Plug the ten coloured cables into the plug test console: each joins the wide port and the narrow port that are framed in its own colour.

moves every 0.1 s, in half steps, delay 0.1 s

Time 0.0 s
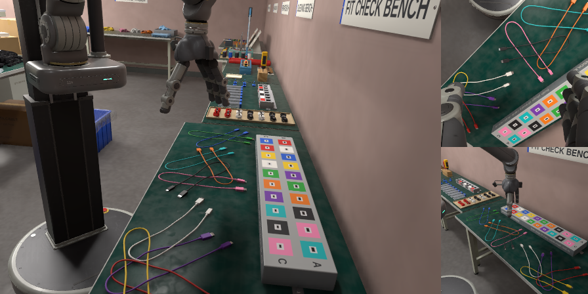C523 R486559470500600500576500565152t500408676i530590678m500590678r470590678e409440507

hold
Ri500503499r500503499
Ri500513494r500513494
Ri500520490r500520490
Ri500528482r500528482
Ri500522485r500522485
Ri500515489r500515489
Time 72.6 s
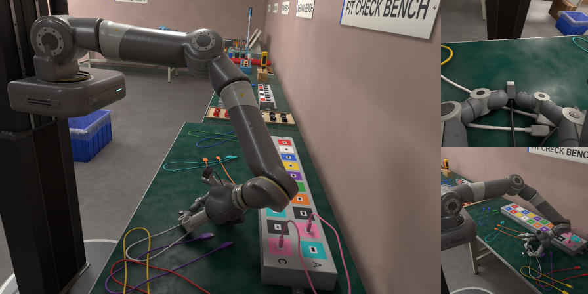C523 R488628438430556544544485588009t500478658i530613667m500511660r470618663e492528471

R500504502i500492505
R502492502t500510496i500493504m500487493r500492506
R504466502t500516492m500479487
R512438497498500492500t500518490m500475483r500494504
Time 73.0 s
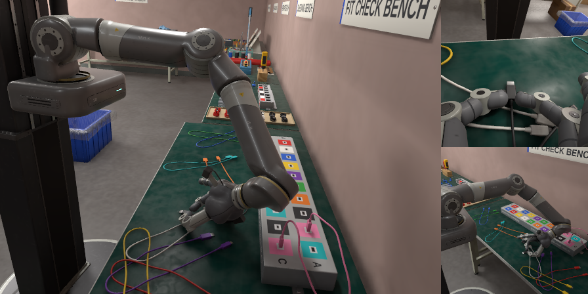C523 R488626438431556545544484588009t500479658i530602673m500511660r470612668e492525471

R530418494497500474500t500519489i500496502m500474482e498418538
R546414492496500458500i500496502r500498501e493406548
R556422489493500446500i500496502r500497502e485402555
R561432487491498440500i500497501r500496502e481412555
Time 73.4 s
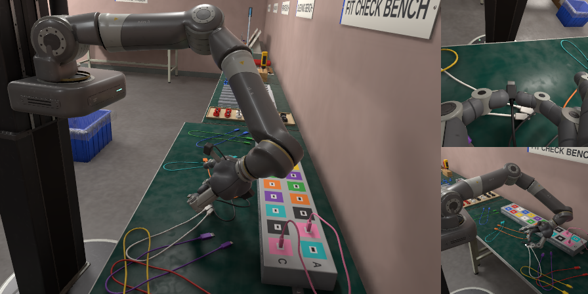C523 R495611437442569543541478589008t500480659i530599675m500511661r470607670e492510478

R565440487489496439500
R567446486487496439500
R569450486483496439500i500499500r500496502
R573456488481496441500
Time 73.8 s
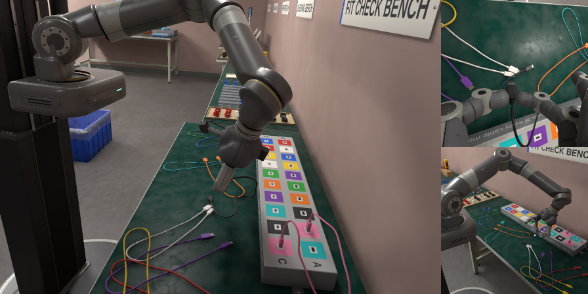C523 R510598434480591536526470592008t500480659i530596676m500511661r470603673e487492490

R578460490479494441500r500495502e475464553
R582468490477494441500e479480553
R586480489475496443500r500497501e485492549
R590498489475496449500r500496501e496512540
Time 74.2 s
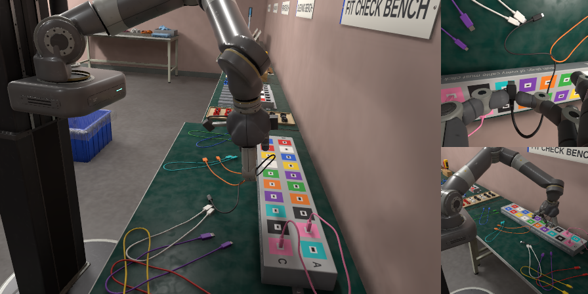C523 R528589431523595521510477597008t500480659i530595676m500511661r470598675e481484501

R596524491476496457500e510538530
R594554495482498469500e521558513
R580578500e528570495
R560582501e527570487
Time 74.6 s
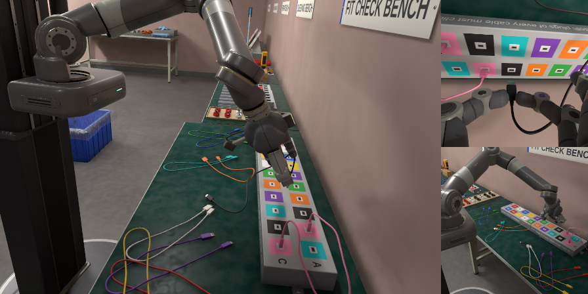C523 R552595428552585506502492600008t500480659i530595676m500511661r470594676e484494506

R542574504
R524552507
R510526503
hold
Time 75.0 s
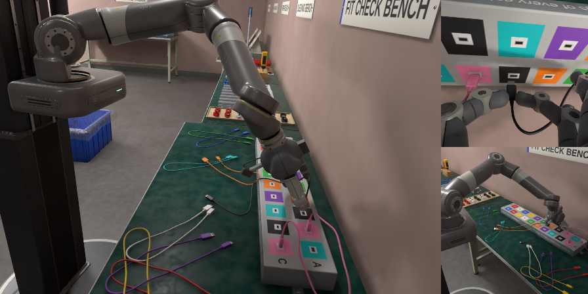C523 R560607428552585506502492600008t500480659i530595676m500511661r470594676e487502504

hold
hold
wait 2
R500500502
hold
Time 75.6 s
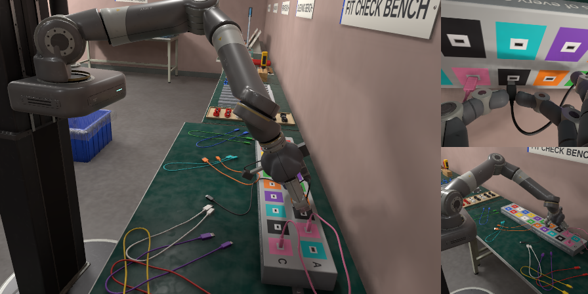C523 R560608429552585506502492600008t500480659i530595676m500511661r470594676e487503504

hold
hold
R498504504500502492500
R498506506499502486500
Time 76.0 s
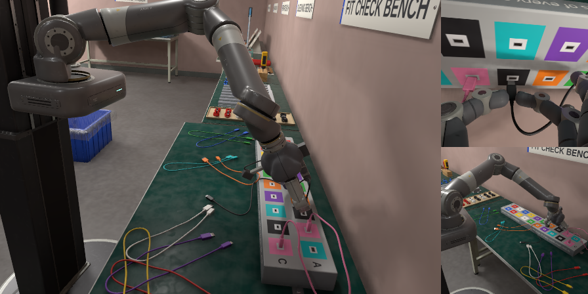C523 R560608429553585506502492600008t500480659i530595676m500511661r470594676e487503504

R498506504499500490500
R500506502
R500506500
R500506500
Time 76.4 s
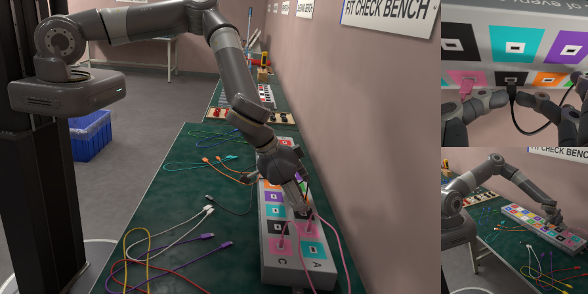C523 R560610430558581506502492600008t500480659i530595676m500511661r470594676e487503505

R500506498
R500506498
hold
hold
R500506500t500521487m500469478r500501500
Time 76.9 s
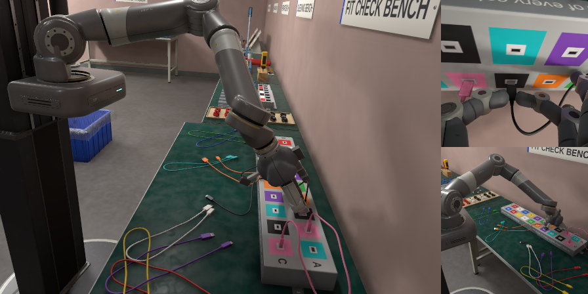C523 R560611430558581506502492600008t500480659i530595676m500512661r470594676e487504504

R500510500500500502500t500524484m500466474
R500516498504498504500m500465473
R500520496508494504500
R500522496510494501500
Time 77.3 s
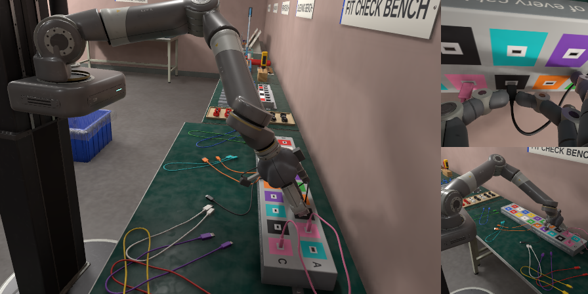C523 R560612429557582508501490600008t500480659i530595676m500512660r470595676e488504503

R500524496510494501500
R500522498
R500524498504498502500
R500526498
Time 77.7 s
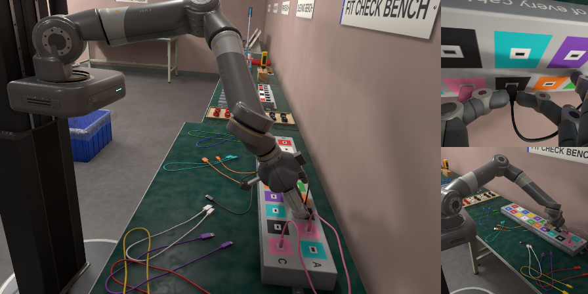C523 R560613429557581514497485599009t500480659i530595676m500512660r470595676e489504497

R500524498
R500516498
R498510498
R498508498
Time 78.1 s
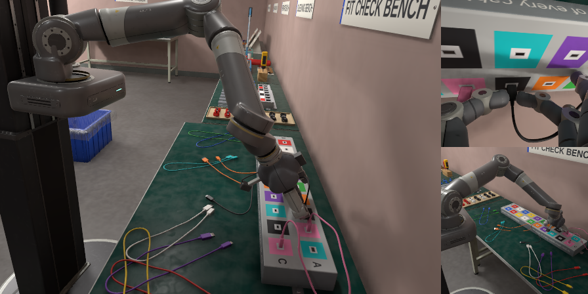C523 R560613429557581515497485599009t500480659i530595676m500512661r470595676e489504496

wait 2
R500506498t500522486i500503499m500468476r500502499
R500504500t500512492i500513494m500483487r500513493e502508502
R500502500t500500497i500524486m500502497r500521488
R498498498t500496499i500521486m500510499r500523486
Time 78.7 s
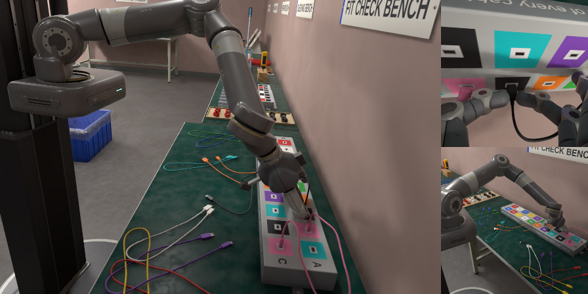C523 R560612429557581515497484599008t500480659i530598675m500512661r470598674e489504496

R486476495t500495500i500518486m500511500r500519487
R469452488t500495500r500511491
R451432481t500498500m500503500
R437424477500498500500i500503498e480440501
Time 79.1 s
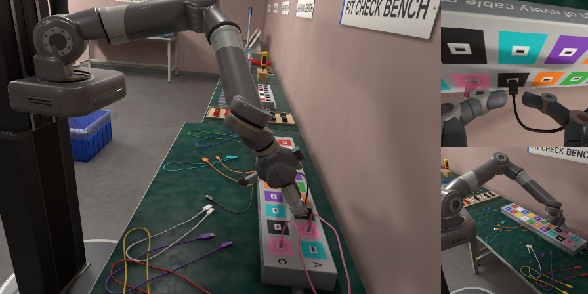C523 R557607427557581515497484599022t500477658i530622659m500522660r470623659e488500496

R419428480496498500500m500499500r500504496e477444513
R403446487490498503500e476452531
R400486501476496505500e481488563
R405530515462494508500e485532599
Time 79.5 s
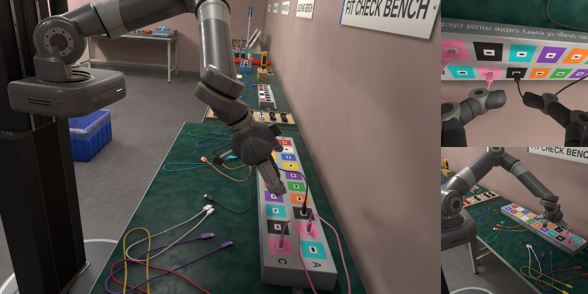C523 R539592423556582512496489599022t500476657i530625656m500522660r470622660e483487500

R421560522456494510500e486570613
R441570521459494512500
R463566512470496510500
R480554505482498505500
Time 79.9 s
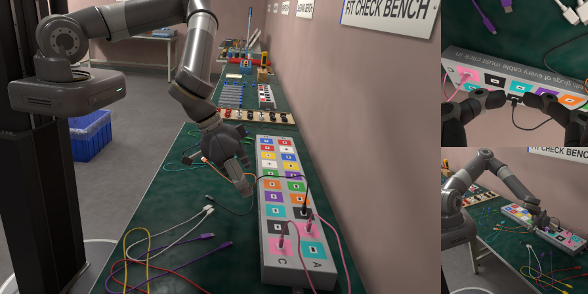C523 R521603427551586489491517598022t500476658i530625657m500522660r470622660e480499522

R492532502
hold
hold
hold
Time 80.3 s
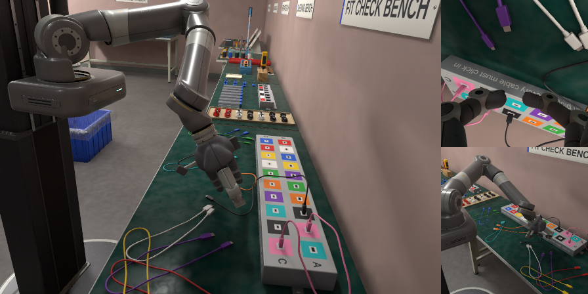C523 R519610427549585483490525596022t500476658i530625657m500522660r470622660e479507527

R500510500500500502500
R500520498
R500528498e506526500
R500530500
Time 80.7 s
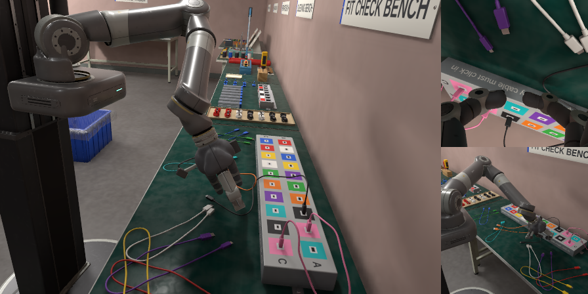C523 R519613427548586483490525596022t500476658i530625657m500522660r470622660e480508527

R500528500
R498520500
R490512501
R484504499
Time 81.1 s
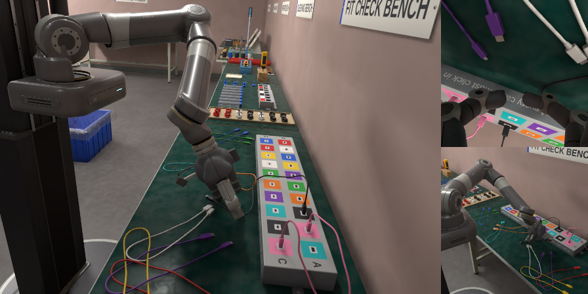C523 R519619427548586483490525596022t500476658i530625657m500522660r470622660e481513526

R476500499
R470498498
R468498498
R470500498e500506502
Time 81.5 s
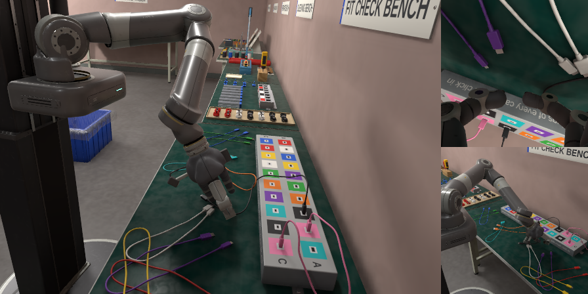C523 R513619427548586483490525596022t500476658i530625657m500522660r470622660e481513526

R476502497e502506498
R484498497e502500498
R496490498
R504480500
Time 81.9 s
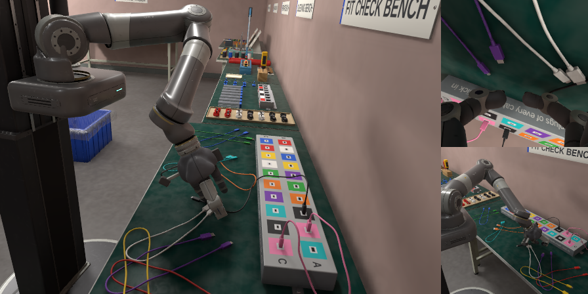C523 R508618426548586483490525596022t500476658i530625657m500522660r470622660e481513525

R506458502
R504446500
R500464500
R500488500
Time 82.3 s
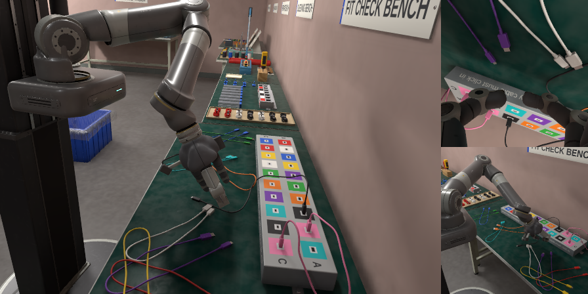C523 R509609426548586483490525596022t500476658i530625657m500522660r470622660e479507526

hold
hold
R496476502e492488508
R494452506504500504500e487470511
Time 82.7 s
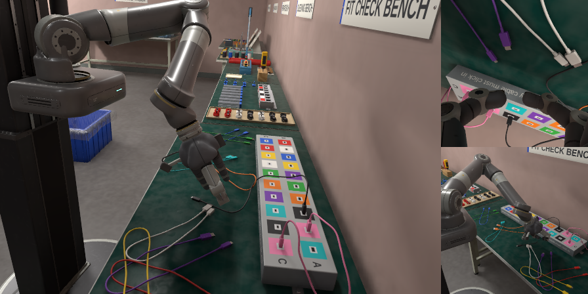C523 R509608426548586483490525596022t500476658i530625657m500522660r470622660e479505527

R491452517521508515500e490450495
R489466523538516528500e500440464
R489482523544520536500e509442443
R487494525544524542500e514454433
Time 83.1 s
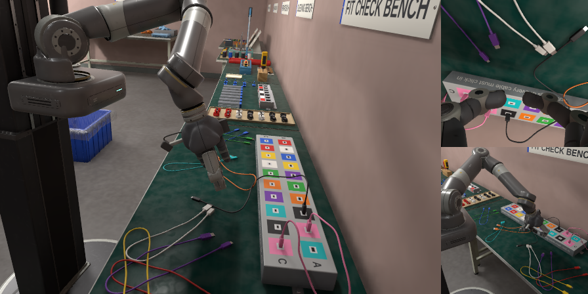C523 R507599431535594497495505600022t500476658i530625657m500522660r470622660e477496524

R486506529542526546500e520472429
R488514529541524548500e526490423
R489518529537524550500e528504420
R487522529535524552500e528516418
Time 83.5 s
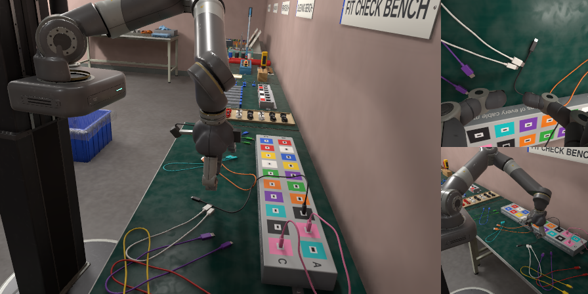C523 R503601439499596527522474594022t500476658i530625657m500522660r470622660e483489506

R488528529533522554500e530530414
R489534529529522555500
R489538529525520557500
R489542529523518557500
